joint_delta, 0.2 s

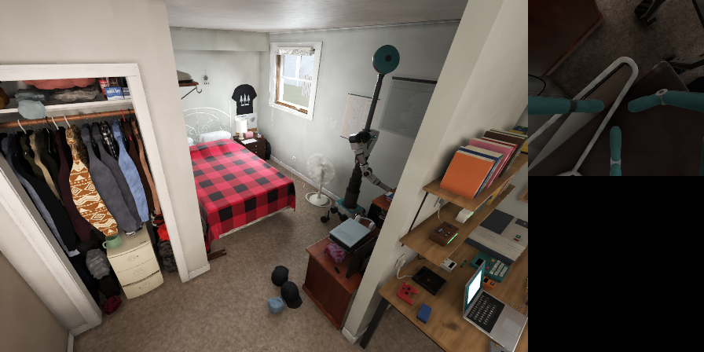R joints 24 -11 -31 43 4 -69 -84, 503 -7 -5, 0 0 -100, -44 90 0, 36, tips 0 -24 167, 21 12 167, -21 12 167. Torso joints 451. Base. Camera 1546 -2057 1580, -77 40 -50, 45 89 2

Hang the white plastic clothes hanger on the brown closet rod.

R520491491435510546503499t500501500i500500500m501500500
